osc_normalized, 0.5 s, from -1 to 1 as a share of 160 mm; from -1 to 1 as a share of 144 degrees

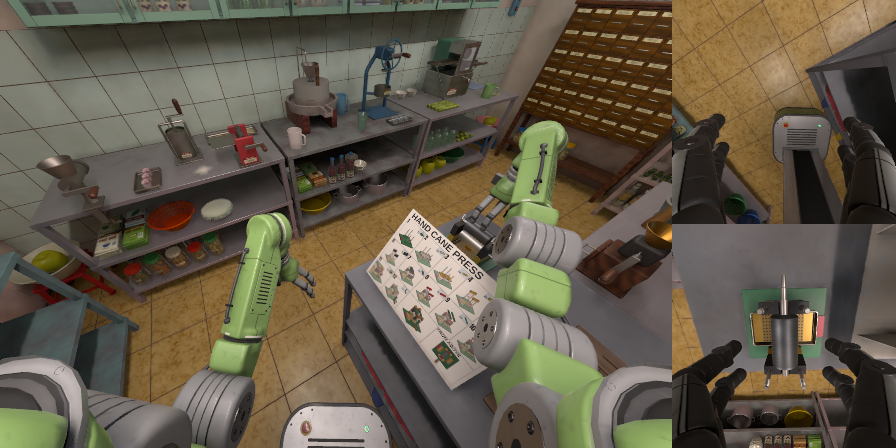R 628 -486 201, 0 -1 -100, -48 88 -1, 92, tips 18 -55 147, 18 54 147, -18 54 147, -18 -54 146. L 435 148 88, 0 0 -100, 0 -100 0, 126, tips 18 74 147, 18 -74 147, -18 -74 147, -18 74 147. Base. Camera 114 -1 701, 69 1 -72, 1 -100 0

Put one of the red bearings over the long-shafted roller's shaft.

[0.011, 0.004, 0.001, -0.001, 0.002, 0.000, -0.47, 0.000, 0.000, 0.000, 0.000, 0.000, 0.000, 0.000, 0.000, 0.000, 0.000, 0.000, 0.000, 0.010, 0.006, -0.005, 0.000, 0.000, 0.000, -1.00, 0.000, 0.000, 0.000, 0.000, 0.000, 0.000, 0.000, 0.000, 0.000, 0.000, 0.000, 0.000, -0.090, -0.017, -0.023]
